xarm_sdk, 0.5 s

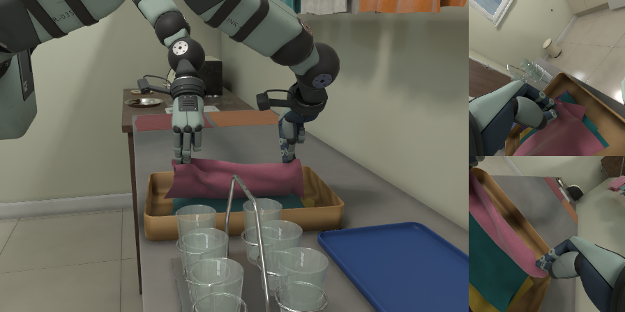R 579 -155 98, 1 -1 -100, 15 99 -1, 0, tips 13 41 102, 19 38 104, 5 42 104, -8 36 47. L 387 -125 99, -1 0 -100, 16 99 -1, 0, tips 14 -30 103, 20 -39 104, 5 -34 103, -9 -36 47. Base. Camera 254 -877 342, 28 91 -29, 96 -29 0
right.set_servo_cartesian([578.9, -155.0, 97.6, -179.7, 0.5, 171.3])
right.set_gripper_position(0)
right.move_thumb(12.8, 41.0, 102.2)
right.move_index(19.4, 37.9, 104.1)
right.move_middle(4.6, 42.0, 104.2)
right.move_ring(-8.4, 36.0, 46.7)
left.set_servo_cartesian([386.6, -125.0, 99.4, -179.7, -0.4, 170.6])
left.set_gripper_position(0)
left.move_thumb(13.9, -29.8, 103.0)
left.move_index(20.0, -38.8, 104.4)
left.move_middle(4.8, -34.4, 103.0)
left.move_ring(-8.7, -36.3, 46.8)
base.move(0.0, 0.0, 0.0)

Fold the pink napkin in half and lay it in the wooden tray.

right.set_servo_cartesian([587.8, -103.0, 152.3, -179.7, 0.4, 171.3])
right.move_thumb(16.9, 64.1, 87.4)
right.move_index(14.8, 26.0, 97.1)
right.move_middle(3.5, 30.6, 96.4)
right.move_ring(-8.4, 36.0, 46.6)
left.set_servo_cartesian([396.5, -71.7, 154.4, -179.8, -0.6, 170.5])
left.move_thumb(16.3, -55.3, 90.9)
left.move_index(14.0, -24.6, 96.4)
left.move_middle(2.4, -24.5, 96.1)
left.move_ring(-8.7, -36.4, 46.7)
